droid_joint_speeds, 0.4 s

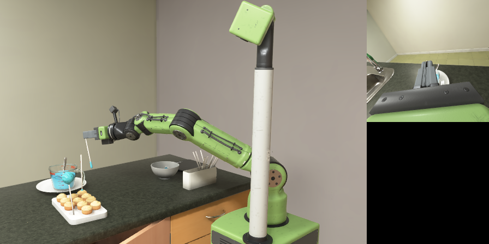R joints -52 56 -56 67 -17 -18 -137, 666 333 234, 89 41 -18, 40 -91 -10, 3. Torso joints 183. Camera -702 1020 527, 74 -65 -16, -66 -75 1

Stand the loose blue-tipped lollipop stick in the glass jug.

[0.18, 0.41, 0.15, -0.41, 0.58, -0.64, 0.15, 1.00, 0.000]
